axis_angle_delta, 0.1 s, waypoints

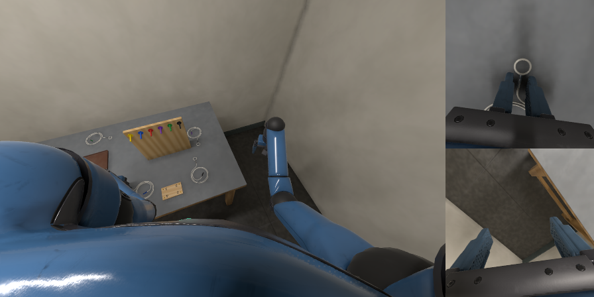R 555 -120 182, 0 0 -100, 0 100 0, 94. L 231 617 12, 0 0 -100, 94 33 0, 21. Base. Camera 98 14 894, 52 11 -85, 20 -98 0

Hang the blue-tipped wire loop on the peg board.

right position: 0.0 0.0 0.0
left position: 0.0 0.0 0.0; rotation: -0.36 -0.20 0.91 0.9; gripper: 0.0
base: 0.0 0.0 0.0
